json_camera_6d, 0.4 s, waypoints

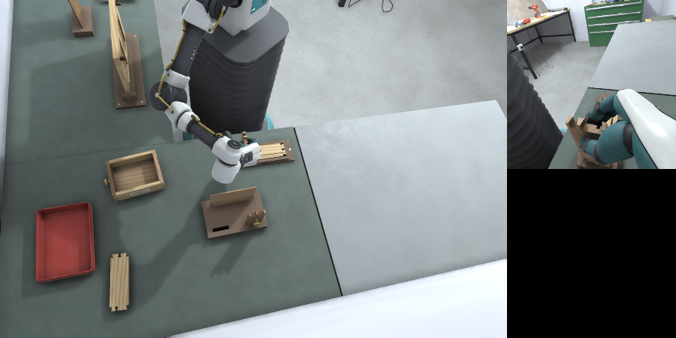R -31 -96 1295, -22 -35 91, 97 -14 18, 8, tips 16 35 124, 24 58 125, 6 58 125, -10 41 60, -21 41 55. Base. Camera 2078, 11 -39 -91
{"arm": {"position": [-0.031, -0.096, 1.295], "rotation": [-0.066, -0.924, -0.377, 0.973, -0.142, 0.179], "gripper": 0.008, "thumb": [0.016, 0.035, 0.124], "index": [0.024, 0.058, 0.125], "middle": [0.006, 0.058, 0.125], "ring": [-0.010, 0.041, 0.060], "little": [-0.021, 0.041, 0.055]}, "base": [0.000, 0.000, 0.000]}

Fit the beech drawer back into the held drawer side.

{"arm": {"position": [-0.032, -0.094, 1.300], "rotation": [-0.064, -0.924, -0.377, 0.973, -0.141, 0.180], "gripper": 0.000, "thumb": [0.015, 0.041, 0.123], "index": [0.024, 0.055, 0.125], "middle": [0.006, 0.055, 0.125], "ring": [-0.010, 0.041, 0.060], "little": [-0.021, 0.041, 0.055]}, "base": [0.000, 0.000, 0.000]}
